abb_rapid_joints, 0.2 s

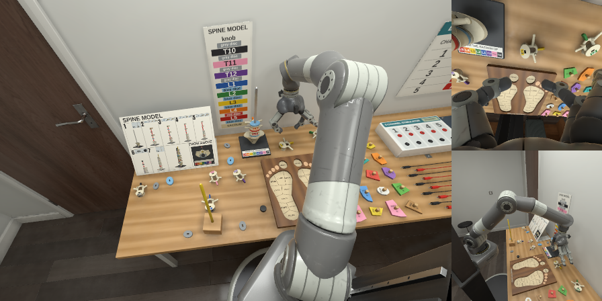R joints 69 43 20 79 -43 81 60, 383 -517 158, -14 6 -99, -61 -79 4, 56, tips 0 -41 164, 30 124 157, 0 39 166, -30 123 159. Torso joints 710. Base. Camera 122 156 858, 46 -44 -77, -76 -64 -8
MoveAbsJ [68.6,43.3,19.9,78.9,-42.5,81.4,60.3], vmax, fine, tool0;
g_MoveTo 56.3;
Set_thumb [0.0,-41.0,164.0];
Set_index [30.3,124.4,156.8];
Set_middle [0.0,38.7,166.0];
Set_ring [-30.3,122.7,158.8];
Set_torso [710.2];
Set_base [0.0,0.0,0.0];

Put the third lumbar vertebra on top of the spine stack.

MoveAbsJ [72.9,42.4,25.0,85.3,-45.6,71.2,46.3], vmax, fine, tool0;
g_MoveTo 55.9;
Set_thumb [0.0,-40.4,163.4];
Set_index [30.3,124.2,157.1];
Set_middle [0.0,38.6,166.1];
Set_ring [-30.3,124.6,157.0];
Set_base [0.2,0.0,0.0];
